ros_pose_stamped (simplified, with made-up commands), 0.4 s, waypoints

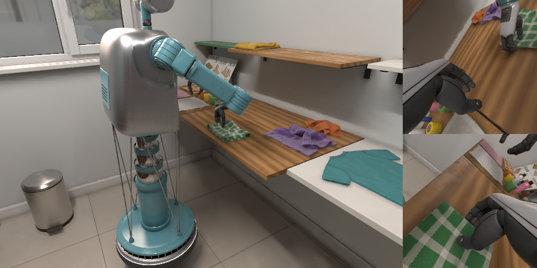R 421 -31 796, -1 -6 -100, 14 99 -6, 38, tips 15 20 124, 21 74 125, 4 74 125. L 404 219 924, 0 0 -100, -87 50 0, 29, tips 15 -25 124, 21 -68 126, 4 -69 125. Base. Camera -309 -1120 1328, 44 80 -41, 87 -49 -2
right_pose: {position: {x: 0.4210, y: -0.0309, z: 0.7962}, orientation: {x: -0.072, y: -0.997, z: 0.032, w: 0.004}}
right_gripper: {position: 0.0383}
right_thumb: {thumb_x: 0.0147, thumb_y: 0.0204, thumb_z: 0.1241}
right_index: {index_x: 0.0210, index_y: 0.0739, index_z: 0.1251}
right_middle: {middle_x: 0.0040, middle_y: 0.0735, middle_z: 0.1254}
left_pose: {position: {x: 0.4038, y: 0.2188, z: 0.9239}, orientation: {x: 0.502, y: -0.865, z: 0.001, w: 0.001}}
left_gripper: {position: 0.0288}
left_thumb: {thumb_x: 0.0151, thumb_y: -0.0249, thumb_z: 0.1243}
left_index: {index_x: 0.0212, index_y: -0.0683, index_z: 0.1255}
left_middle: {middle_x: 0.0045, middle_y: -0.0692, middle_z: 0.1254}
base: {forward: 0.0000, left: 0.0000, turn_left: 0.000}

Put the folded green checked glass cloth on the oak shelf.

right_pose: {position: {x: 0.4200, y: -0.0380, z: 0.7950}, orientation: {x: -0.072, y: -0.997, z: 0.033, w: 0.004}}
right_gripper: {position: 0.0247}
right_thumb: {thumb_x: 0.0150, thumb_y: 0.0267, thumb_z: 0.1242}
right_index: {index_x: 0.0210, index_y: 0.0680, index_z: 0.1251}
right_middle: {middle_x: 0.0040, middle_y: 0.0646, middle_z: 0.1253}
left_pose: {position: {x: 0.4039, y: 0.2188, z: 0.9239}, orientation: {x: 0.502, y: -0.865, z: 0.001, w: 0.001}}
left_gripper: {position: 0.0292}
left_thumb: {thumb_x: 0.0152, thumb_y: -0.0247, thumb_z: 0.1243}
left_index: {index_x: 0.0212, index_y: -0.0685, index_z: 0.1256}
left_middle: {middle_x: 0.0045, middle_y: -0.0693, middle_z: 0.1255}
